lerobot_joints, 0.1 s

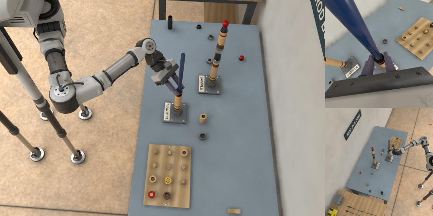R joints 76 92 -91 124 -137 83 87, 766 -191 197, 61 -42 -67, -58 -82 0, 28. Torso joints 588. Base. Camera 715 -889 1267, -1 49 -87, 100 3 0
{"j1.pos": 75.7, "j2.pos": 91.7, "j3.pos": -91.1, "j4.pos": 123.6, "j5.pos": -136.7, "j6.pos": 83.5, "j7.pos": 86.9, "grip.pos": 25, "t1.pos": 588.3, "forward.pos": 0.0, "left.pos": 0.0, "turn_left.pos": 0.0}

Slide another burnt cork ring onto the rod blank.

{"j1.pos": 75.7, "j2.pos": 91.1, "j3.pos": -92.0, "j4.pos": 123.6, "j5.pos": -137.7, "j6.pos": 83.1, "j7.pos": 87.1, "grip.pos": 40, "t1.pos": 588.3, "forward.pos": 0.0, "left.pos": -0.1, "turn_left.pos": 0.0}
